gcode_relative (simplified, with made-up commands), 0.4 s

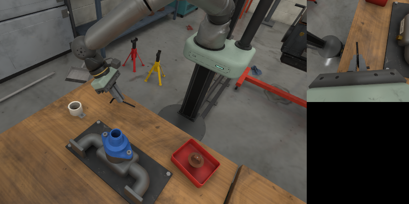R 584 -119 62, -18 52 -84, 95 31 -1, 6. Base. Camera 944 229 583, -60 -33 -73, -58 81 11

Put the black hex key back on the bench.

G91 G1 X-6.9 Y-7.9 Z-33.5 A8.5 B2.2 C-16.1 S0.0
